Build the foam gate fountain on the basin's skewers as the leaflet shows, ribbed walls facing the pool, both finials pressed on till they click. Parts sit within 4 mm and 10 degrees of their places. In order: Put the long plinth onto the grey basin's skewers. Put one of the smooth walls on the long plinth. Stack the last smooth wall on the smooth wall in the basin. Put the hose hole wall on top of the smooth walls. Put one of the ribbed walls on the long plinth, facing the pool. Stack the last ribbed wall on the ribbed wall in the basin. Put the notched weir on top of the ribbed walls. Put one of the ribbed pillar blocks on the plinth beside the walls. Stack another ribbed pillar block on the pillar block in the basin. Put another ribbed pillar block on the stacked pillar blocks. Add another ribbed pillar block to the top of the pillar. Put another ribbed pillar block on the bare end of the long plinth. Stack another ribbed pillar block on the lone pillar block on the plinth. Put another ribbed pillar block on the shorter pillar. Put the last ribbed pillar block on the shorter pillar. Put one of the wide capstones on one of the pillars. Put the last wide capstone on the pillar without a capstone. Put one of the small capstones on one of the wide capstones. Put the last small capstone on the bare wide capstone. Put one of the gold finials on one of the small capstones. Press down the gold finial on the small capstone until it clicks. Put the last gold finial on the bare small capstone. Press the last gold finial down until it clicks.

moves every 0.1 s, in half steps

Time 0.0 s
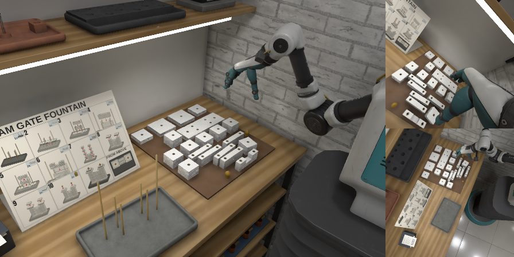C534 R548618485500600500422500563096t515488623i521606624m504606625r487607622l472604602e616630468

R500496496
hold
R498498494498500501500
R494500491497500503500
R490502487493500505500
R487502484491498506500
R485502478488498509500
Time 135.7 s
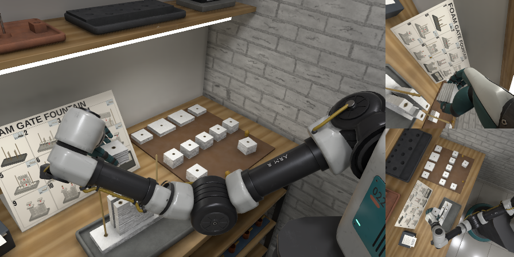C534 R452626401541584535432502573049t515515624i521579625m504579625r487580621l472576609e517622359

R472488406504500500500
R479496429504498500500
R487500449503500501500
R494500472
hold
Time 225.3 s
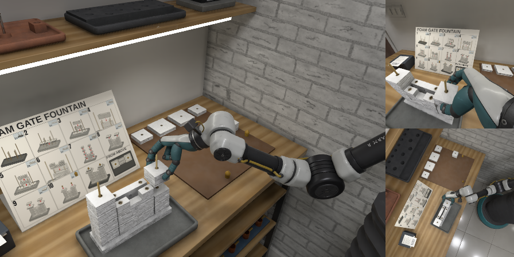C534 R483650415456580459431499572049t515513624i523577626m506576625r490543556l478542551e597639405

R502544499
R504538499
R504526499
R504512499
R502500499
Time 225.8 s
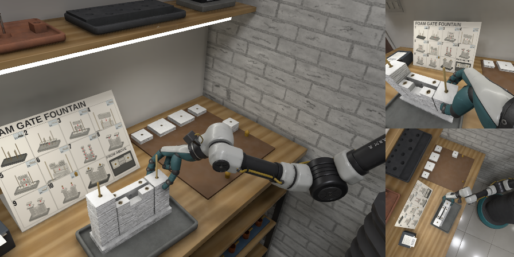C534 R483658415456580459431499572048t515513624i523577626m506576625r490543556l478542551e599640404

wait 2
Rt501511499i500495499m500494499
Rt499500500i500499500m500499500
Rt500498500i500502500m500502500
Rt500497500i500504500m500504500
Rt500491500i500512500m500511500r500499502l500499501
Rt500489500i500513500m500513500r500500504l501497503
Rt500494500i500508500m500509500r500499504l500499504
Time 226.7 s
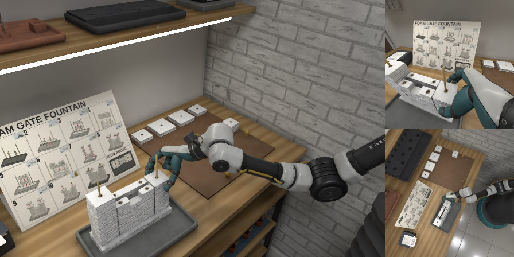C534 R483658415456580459431499572070t515503624i524589626m506587625r490542558l478541552e599640404

Rt500499500r500497504l500499503
R510486505t500505500m500498500r500498506l501499506
R524472517t500511500i500497500m500494499r500499504l501499504
R537460533t500504500i500500499m500499500r500500503l501500503
R546458546501500497500t500510500i500495500m500495500r500500499l500501500
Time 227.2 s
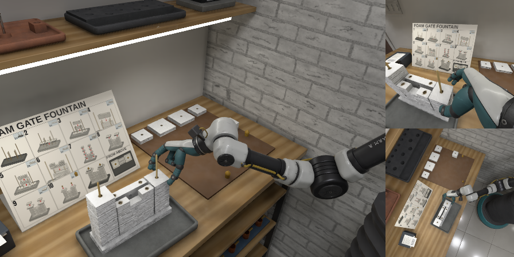C534 R487654419456580460431499572064t515509624i524589626m506587625r490540565l479539559e602641408

R553466563502500495500t500497500i500499500m500501500r500500501l500500501
R557480581505498491500i500499500m500501500
R558494593508498488500
R558504598510498487500
R557514600511498485500
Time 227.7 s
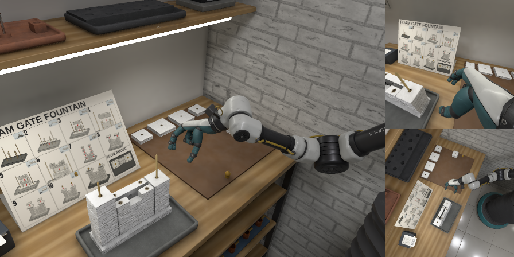C534 R501651441463586464430500572066t515506624i524588625m506588625r490540566l479539560e613637431

R555518597511498485500
R553518597512498487500
R554520599512498487500
R554522599511500485500
R553522597511500485500
